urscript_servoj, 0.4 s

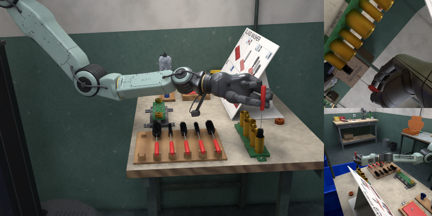R joints 12 34 65 -53 -16 -40, 887 -272 1014, 47 -88 2, 88 47 -3, 10, tips 19 41 149, 31 70 150, 8 70 150, -14 51 67. Torso joints 613. Base. Camera 713 -1136 1349, -11 92 -38, 99 10 -5
servoj([0.2131, 0.6009, 1.1356, -0.9269, -0.2740, -0.6947])
rq_move(232)
set_thumb([0.019, 0.041, 0.149])
set_index([0.031, 0.070, 0.150])
set_middle([0.008, 0.070, 0.150])
set_ring([-0.014, 0.051, 0.067])
set_torso([0.613])
set_base([0.000, 0.000, 0.0000])

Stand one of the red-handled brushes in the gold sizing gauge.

servoj([0.2130, 0.6015, 1.1288, -0.9414, -0.2713, -0.6786])
rq_move(219)
set_thumb([0.019, 0.037, 0.148])
set_index([0.031, 0.074, 0.150])
set_middle([0.008, 0.074, 0.150])
set_ring([-0.014, 0.051, 0.068])
set_base([0.000, 0.000, -0.0003])
